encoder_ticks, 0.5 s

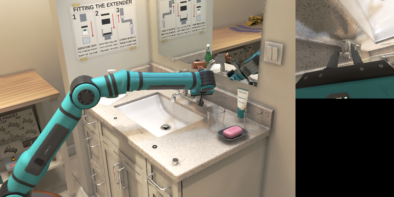R joints -26 35 63 49 75 -88, 860 568 55, -17 73 -66, -97 -23 0, 37. Base. Camera 927 -971 733, -20 89 -41, 98 19 -6
1754,2444,2767,2605,2902,1047,37,0,0,2048

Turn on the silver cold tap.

1746,2394,2850,2608,2814,1083,34,0,0,2048
